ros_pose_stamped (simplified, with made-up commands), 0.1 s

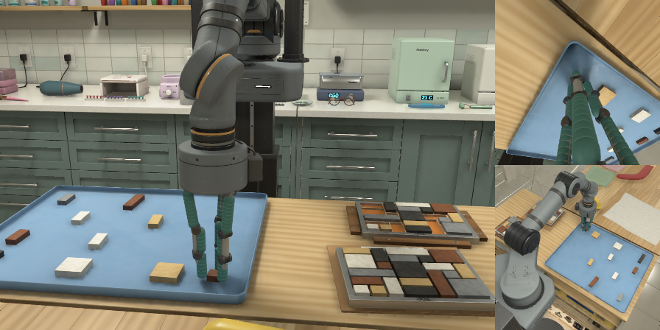R 656 78 25, 1 -1 -100, 97 -23 1, 23. Base. Camera 1324 215 406, -95 -12 -30, -12 99 0
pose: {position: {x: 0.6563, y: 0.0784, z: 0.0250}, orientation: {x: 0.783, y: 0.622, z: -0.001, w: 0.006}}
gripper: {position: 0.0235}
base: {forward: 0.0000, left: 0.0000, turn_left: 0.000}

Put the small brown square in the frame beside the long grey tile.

pose: {position: {x: 0.6552, y: 0.0792, z: 0.0375}, orientation: {x: 0.783, y: 0.622, z: -0.001, w: 0.006}}
gripper: {position: 0.0000}
base: {forward: 0.0000, left: 0.0001, turn_left: 0.000}
